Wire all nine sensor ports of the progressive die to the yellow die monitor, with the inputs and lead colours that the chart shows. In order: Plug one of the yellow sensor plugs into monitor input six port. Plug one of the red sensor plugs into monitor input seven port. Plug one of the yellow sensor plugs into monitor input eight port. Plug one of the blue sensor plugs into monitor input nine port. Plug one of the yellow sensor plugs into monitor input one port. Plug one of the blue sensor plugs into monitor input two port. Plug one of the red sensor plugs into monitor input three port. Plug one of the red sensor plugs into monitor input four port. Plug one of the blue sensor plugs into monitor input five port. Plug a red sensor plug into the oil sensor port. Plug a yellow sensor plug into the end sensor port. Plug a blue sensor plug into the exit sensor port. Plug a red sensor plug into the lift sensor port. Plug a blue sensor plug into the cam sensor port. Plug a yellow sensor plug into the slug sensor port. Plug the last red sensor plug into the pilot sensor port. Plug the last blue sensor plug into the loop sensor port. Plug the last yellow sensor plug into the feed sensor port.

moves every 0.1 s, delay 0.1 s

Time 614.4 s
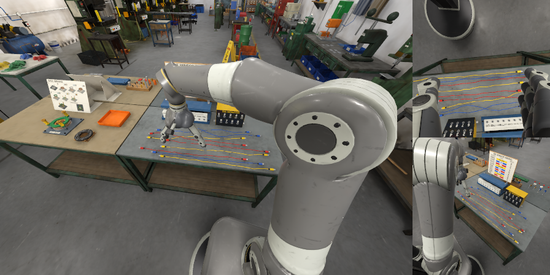C548 R475617357500600500404500529152t500408676i530590678m500590678r470590678e539528284

hold
Ri500503499r500503499
Ri500513494r500513494
Ri500520490r500520490
Ri500527483r500527483
Ri500521485r500521485
Ri500513490r500513490
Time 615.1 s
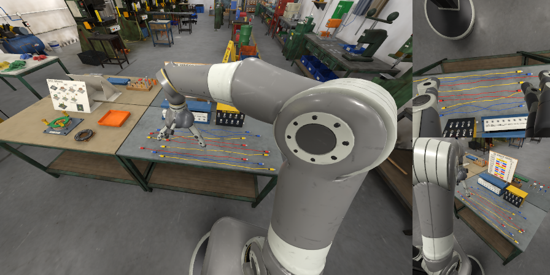C548 R475617357500600500404500529152t500407676i530618663m500590678r470618663e539528284

Ri500507494r500507494
hold
Rt500501500m500499500
R503502500500499500500t500509500m500491500
R508504500500498500500t500512500m500488500
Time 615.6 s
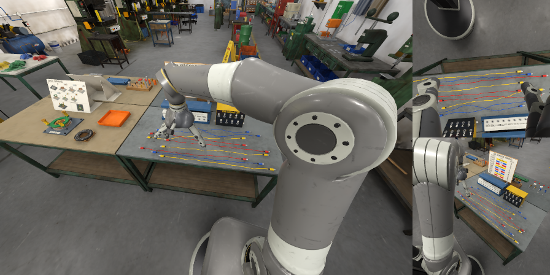C548 R475617357500600500404500529152t500410676i530625657m500587679r470625657e539528284

R516508500500496500500t500511499m500489499
R524514500500493500500t500509499m500490499
R532519499500490500500t500507500m500489500
R538522500500488500500t500507500m500488500
R541523499500488500500t500507500m500488500
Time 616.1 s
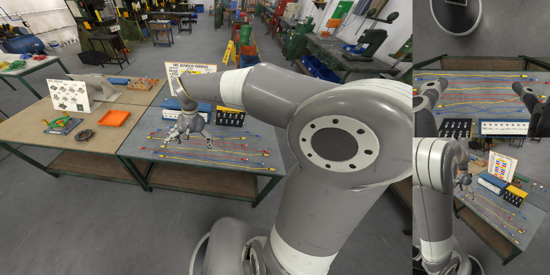C548 R490625357500600500401500514119t500425676i530625657m500567678r470625657e543526279

R543524499500488500500t500507500m500488500
R543525500500488500500t500508500m500488500
R542525500500488500500t500508499m500488500
R541524500500488499500t500509500m500488497
R542524499500488499500t500509500m500488491
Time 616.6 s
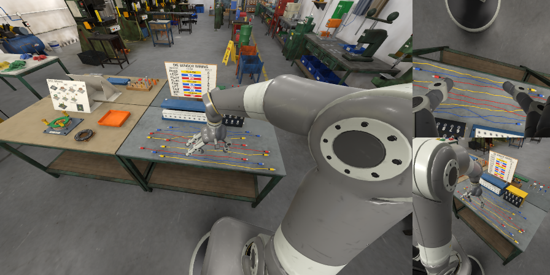C548 R513639357500600500401500490089t500436676i530625657m500549677r470625657e547525276

R542524499500487500500t500510500m500487484
R542524500501487500500t500510500m500488486
R542525500501488499500t500510500m500489492
R542525499500488499500t500511494m500490497
R542524499500488500500t500512489m500489499
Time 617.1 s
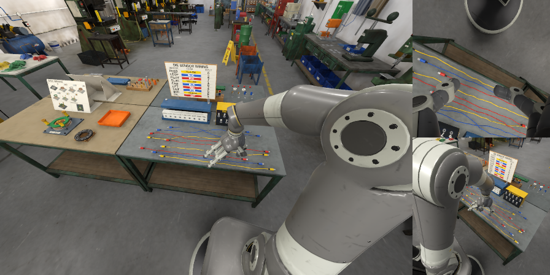C548 R536653356500600500406500466055t500451675i530625657m500529661r470625657e553526279

R542524500500488500500t500511485m500494500
R542524500500488499500t500513487m500495500
R542525499501488499500t500510492m500496500
R542525499501488500500t500507497
R542524499500488500500t500505500
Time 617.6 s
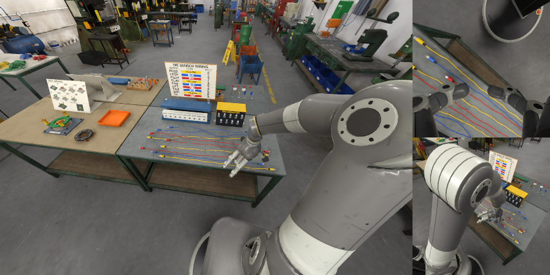C548 R559667356499600500417499444028t500469658i530625657m500520660r470625657e564529285

R538522500500489499500t500505500
R532519500501490499500t500507500
R525514500501492499500
R517509500500495499500t500505500
R509504500500498500500t500500499i500499501m500498499r500499501
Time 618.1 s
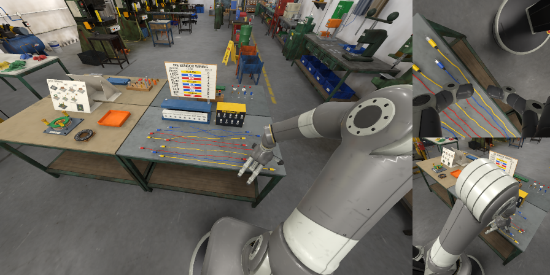C547 R575676356500600500428500431020t500476658i530625657m500519660r470625657e573534290

Rt500502498i500495504m500494497r500495504
R500500499t500500499i500500501m500499499r500500501
Rt500503499i500498502m500497499r500498502
Rt500502501i500503498m500504502r500503498
B504500501
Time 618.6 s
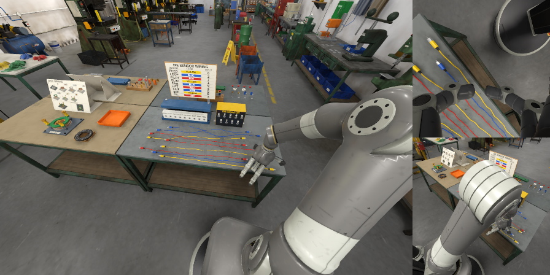C548 R576677356500600500428500431015t500478657i530623658m500516659r470623658e574534289

Rm500503501 B515500504
B528500508
B541500512
B551501515
B557501517
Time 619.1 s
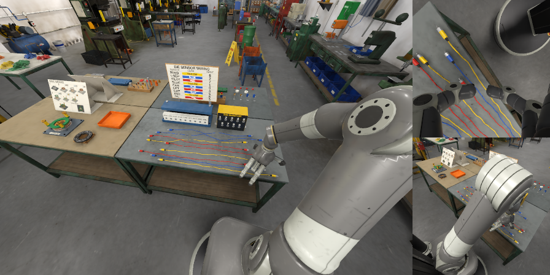C547 R576677356500600500428500431017t500479658i530625657m500519660r470625657e574534290

B559501517
B559501517
B554501515
B545501512
B534500509
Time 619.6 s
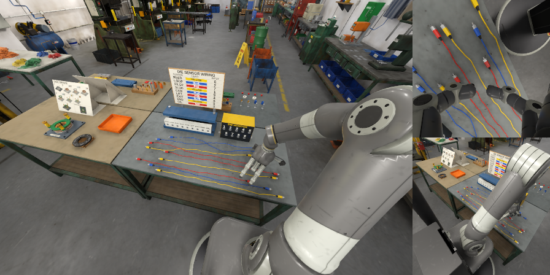C548 R576677355500600500428499431017t500479658i530625657m500519660r470625657e574534289

B521500505
hold
hold
hold
hold
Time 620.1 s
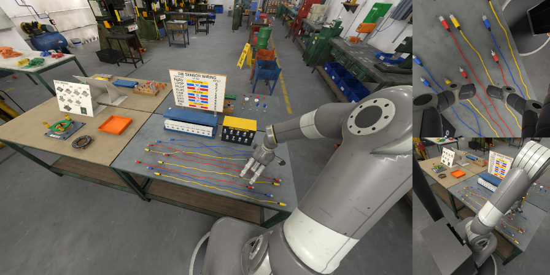C547 R576676356500600500428500431017t500479658i530625657m500519660r470625657e574534290

hold
hold
R501502504
R503505511500499500500
R505508520500498500500
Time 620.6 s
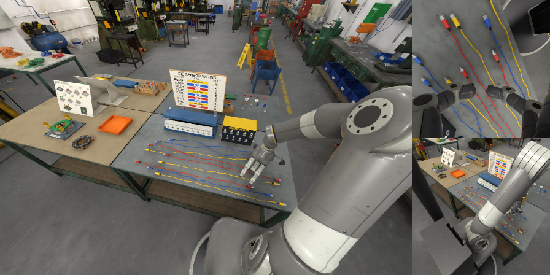C548 R577678358500600500428500430017t500479658i530625657m500519660r470625657e575535292

R507511528500498500500
R509515537500498500500
R510518543500497500500
R511518545501496499500
R511518545501496499500
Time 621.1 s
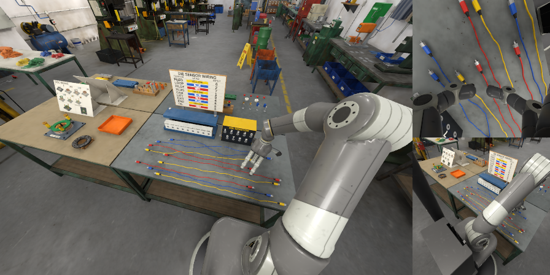C548 R582686378500600499432499426017t500479658i530625657m500519660r470625657e581548307

R511518545501497500500
R511519546501497500500
R511518546501497499500
R511517544501497499500
R509515539501497500500
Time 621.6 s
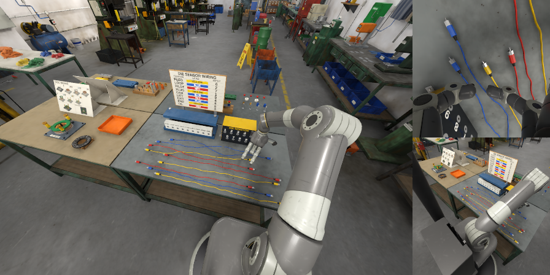C548 R588696403500600499437499422017t500479658i530625657m500519660r470625657e585569324

R508513532502497500500
R506509523502498499500
R504505514
R502502506
hold
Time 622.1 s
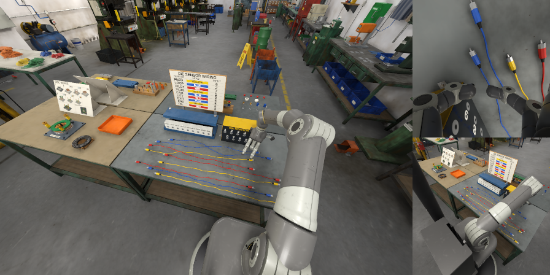C548 R591701414500600500439500421017t500479658i530625657m500519660r470625657e585580330

R500499500
hold
hold
hold
R501501499500502500500t500495500m500505500
R503504498500506500500
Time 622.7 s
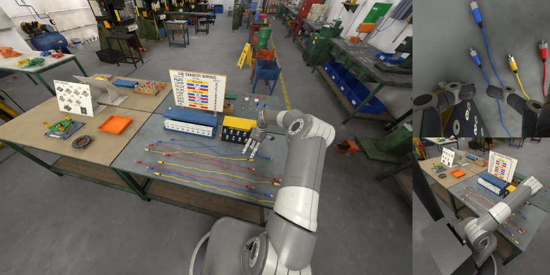C548 R591701414500600500439500421017t500479658i530625657m500519660r470625657e585580330

R506507497500510500500
R508509496500513500500
R508513495500514500500
R507518495500512500500
R504523497500507501500
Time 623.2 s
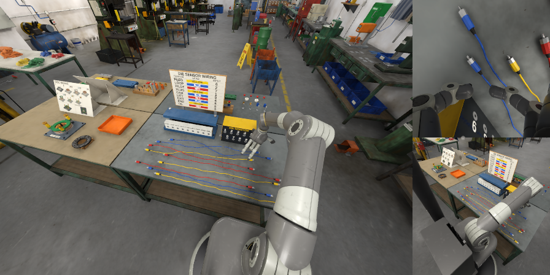C547 R595706412500600500423500436027t500474658i530625657m500524660r470625657e586582331

R502526499500503500500
R501524500500501500500
R500519500
R500513500
R500508500
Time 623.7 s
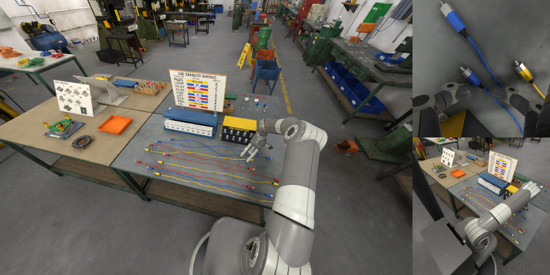C548 R595718411499600499420499440027t500474658i530625657m500524660r470625657e587590333

hold
R500501499
hold
hold
Rt500505501m500496501
hold
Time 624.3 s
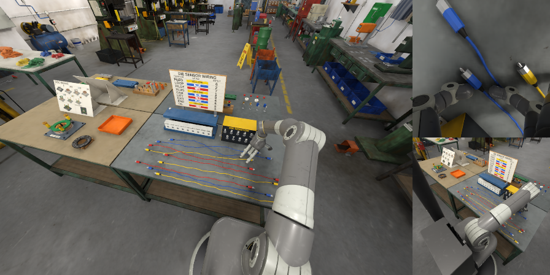C548 R595719412500600500420500440026t500474657i530625657m500524660r470625657e587590334

Rt500505500m500495500
Rt500504500m500495500
Rm500495500
Rt500503500m500495500
Rt500503500m500495500
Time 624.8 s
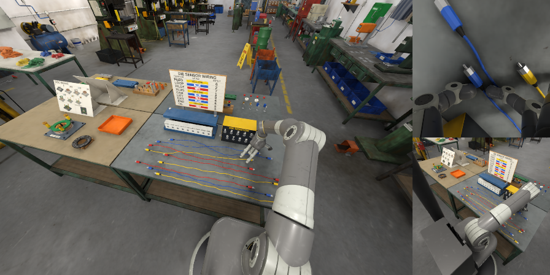C547 R595719412500600500420500440014t500480658i530625657m500517660r470625657e587590334

Rt500504500m500495500
Rt500504500m500495500
Rt500504500m500495500
Rt500504500m500495500
R500502500t500501500m500495500
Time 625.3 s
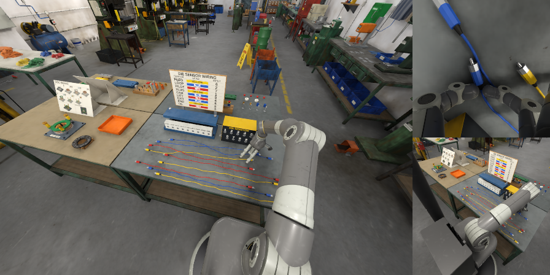C547 R595719412499600500420500440004t500485658i530625657m500512660r470625657e587590334

Rt500501499m500496498
Rt500505497i500496503m500491495r500496503
Rt500509495i500492506m500486492r500492506
Rt500509495i500493506m500486492r500493506
R500500500i500492506m500486492r500492506
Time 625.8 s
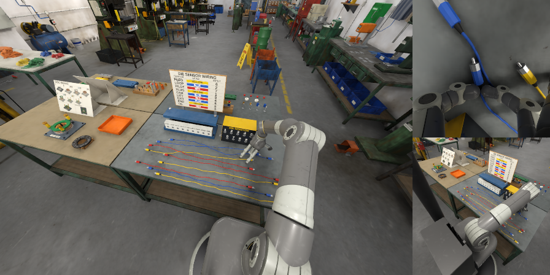C547 R595719412499600500420499440000t500486657i530619661m500509660r470619661e587590334

R501497500i500492506r500492506
R501492498i500492506r500492506
R501485496i500492505r500492505
R502480489500500501500i500492505r500492505
R504479479498500502500i500492505r500492505
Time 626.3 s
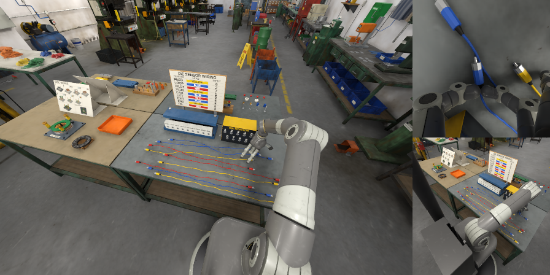C548 R595714410499600500420499440000t500486657i530609669m500509659r470609669e588585331

R507485467497500504500i500492505r500492505
R507493459496500505500i500492504r500492504
R507502457495500505500
R506510462496500505500
R505515473497500504500i500496501r500497501
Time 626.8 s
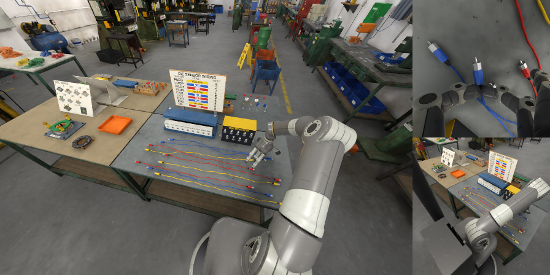C547 R599711391492600494421490440000t500486657i530598675m500509659r470598675e596575321

R503515484
R501513492499501501500
R500509497499500501500
R500505499
hold
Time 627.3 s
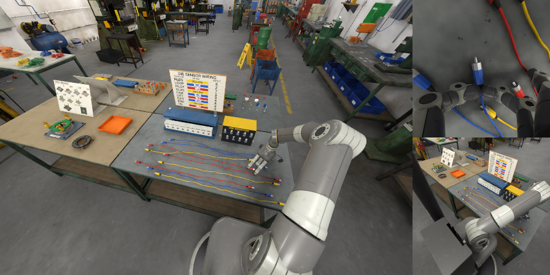C547 R600717384488599492421485440000t500486657i530594676m500509659r470597675e599578321

R500502500500500499500
hold
hold
hold
R501501500t500507496i500504499m500488493r500499501
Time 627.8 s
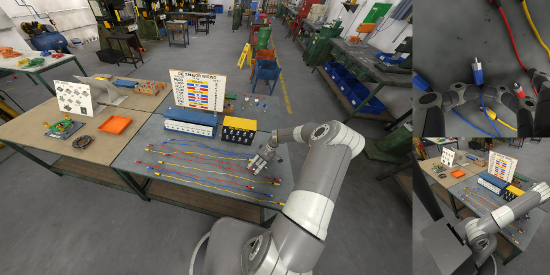C548 R599717384488599491421485441000t500486657i530594676m500509659r470598674e599579321

Rt500501498i500512494m500497497r500506497
Rt500495500i500521488m500507500r500512493
Rt500492501i500521487m500510500r500521486
Rt500492501i500515489m500510501r500519487
Rt500496501i500511491m500506501r500514489
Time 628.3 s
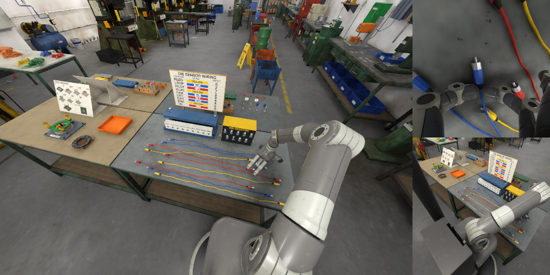C548 R600717384489599491421486440012t500481658i530616664m500516659r470615664e599579321

Rm500502500r500506495
hold
R500498500501500499500
R499494500502500498500
R498489499503501496500
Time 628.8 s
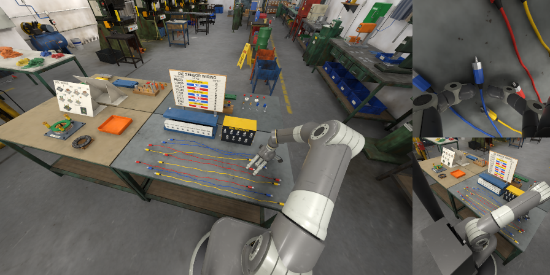C548 R600717384490599492421487440018t500478658i530624657m500520660r470625657e598577320

R498484500504503494500
R496483500504506493500
R495484501504510494500
R493486503503513496500
R493490503501516498500
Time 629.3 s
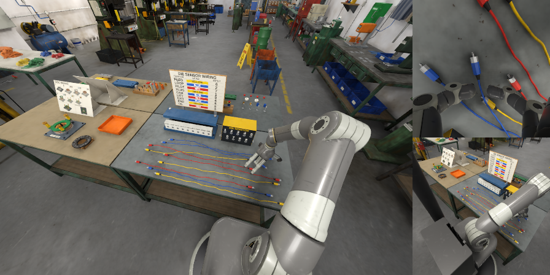C548 R598709384500600500413500450018t500478658i530625657m500520660r470625657e589565319

R492493504500518499500
R492494504500518500500
R492493504500518500500
R492493503500519500500
R491494504500518500500
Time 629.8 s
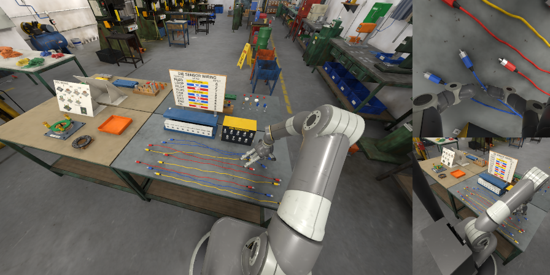C548 R593705387501600501402501482018t500478658i530625657m500520660r470625657e582562320

R491494504500518500500
R492494504500518501500
R492493503500518501500e486496503
R492493503500518500500e484496503
R491494504500518500500
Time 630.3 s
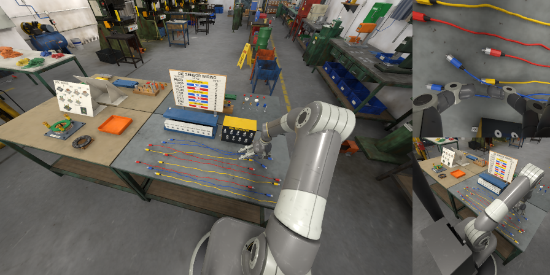C548 R589701389501600501402500518018t500478658i530625657m500520660r470625657e575560322

R492494504500518500500
R492493504500518500500
R492493504500518500500
R491494503500519500500
R492494503500518500500
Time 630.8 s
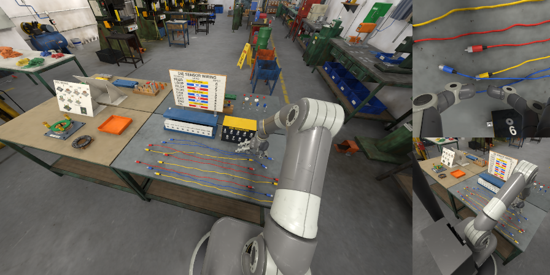C548 R584697391501600501414500551018t500478658i530625657m500520660r470625657e569558322

R492494504500518500500
R491494504500518500500
R492493504500518500500
R492493504500518500500
R492493503500518500500
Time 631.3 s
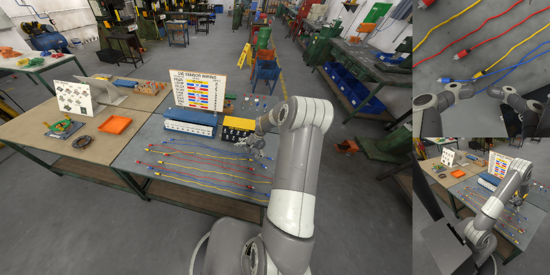C548 R580694393501600500438500578018t500478658i530625657m500520660r470625657e562556323

R492494503500517500500
R493495503500515500500
R495496502500511500500
R496498502500507500500
R498499501500504500500
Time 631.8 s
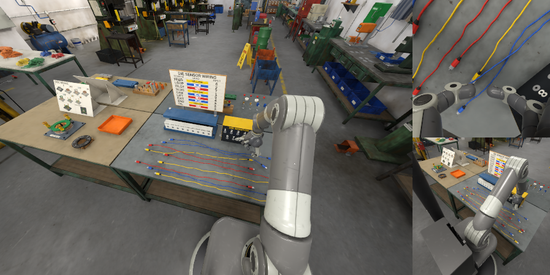C548 R576691395501600500461500592018t500478658i530625657m500520660r470625657e558556323

hold
hold
R493503501500502500500t500502499m500498500
R484507502500504501500t500503499i500499501m500497499r500499501
R475515504500505501500t500502500i500501500m500498501r500500499
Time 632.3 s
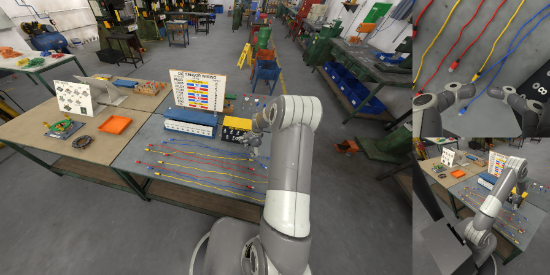C547 R573692395501600500466500594016t500479658i530625657m500519660r470625657e556557324

R472522504500506501500t500502499i500499501m500498499r500499501
R480529503500505500500t500499500i500499500m500501500r500501499
R491533502t500500501i500500499m500500501
R497535501t500500501i500505496m500500501
R500533500501500501500i500505496
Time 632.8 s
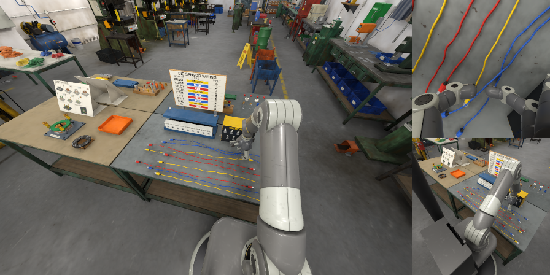C548 R564706397500600499473501596014t500480658i530620661m500518660r470625657e552566332

R500528499i500505496
R500521500i500502498
R500514500
R500509500i500501499
R500504500
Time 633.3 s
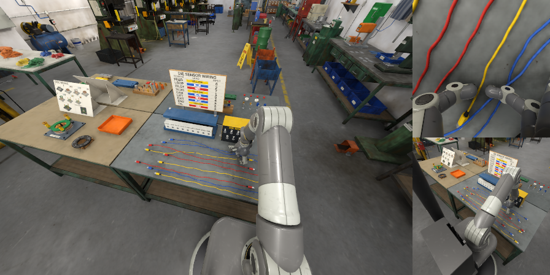C548 R564719397499600500473500596013t500481658i530623659m500517660r470625657e554573335

Ri500503497
hold
hold
Rt500505500i500502498m500495500
hold
Rm500495500
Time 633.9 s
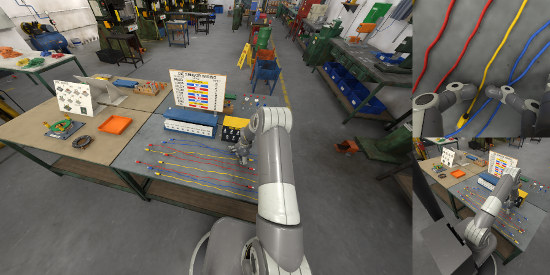C547 R564719397499600500473499596009t500483658i530622659m500515660r470625657e554573336

R500502499t500503500m500495500
Rt500503500m500495500
Rt500503500m500495500
Rt500503500m500495500
Rt500504500m500495500
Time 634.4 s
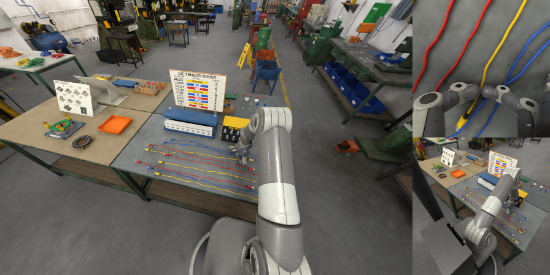C547 R564719397499600501473499596000t500487658i530622660m500509660r470625657e554573336

Rt500504500m500495500
Rt500501499m500498499
Rt500503498i500501499m500494497r500497503
Rt500506496i500497503m500490494r500493506
R500501499500500500500i500493506m500489494r500493506
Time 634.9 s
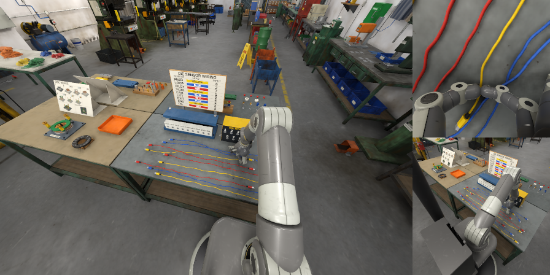C547 R564719397499600501473499596000t500488658i530620661m500508660r470622659e554573336

R499499498502500500500i500491507r500492506
R497496496504500501500i500491506r500492506
R493493494506500502500i500493505r500492506
R488492492507500502500i500494504r500492505
R482493489506500502500i500492505r500492505
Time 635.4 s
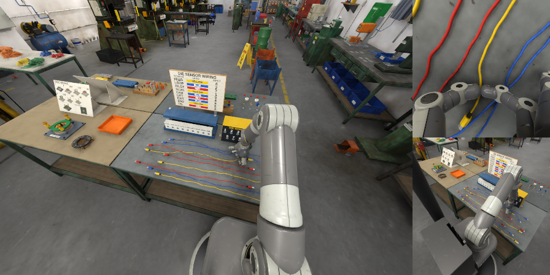C548 R560717395497600509473490596000t500488658i530609669m500508661r470610668e555567332

R479496488504500501500i500494504r500492505
R480500489502500501500i500496502r500492505
R484503491i500498501r500493504
R491504495r500496502
R495503497500500500500i500497501r500498501
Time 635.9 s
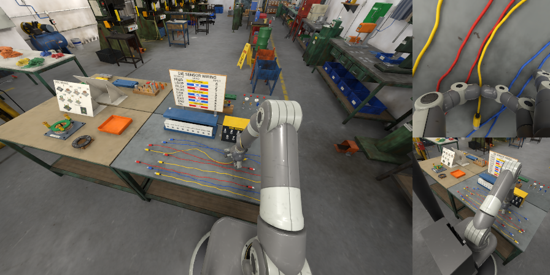C548 R551717390496599513474486595000t500488658i530603673m500508661r470599675e552563330

Rr500498501
Ri500497501
Ri500496502
Ri500496502
Ri500496502
Rr500499500
Rt500505497i500502499m500491495r500502499
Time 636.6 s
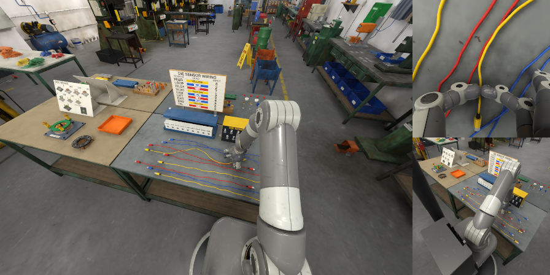C548 R551717390496599513474486595000t500488658i530595676m500508661r470597676e551563330

Rt500499498i500514492m500499497r500513492
Rt500493499i500520489m500508499r500521487
Rt500491500i500524484m500511500r500521486
Ri500514489m500511501r500515488
Ri500509492m500506501r500509493
Ri500505496m500502500
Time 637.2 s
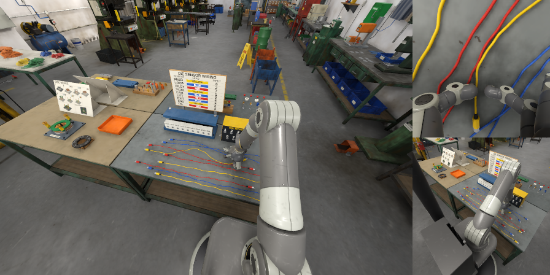C548 R551717390496599513474486595015t500480658i530619662m500518660r470621660e551563330

Ri500503497
R500498500i500505496
R500494500498500499500i500503497
R500489501495501498500
R500485501493503498500
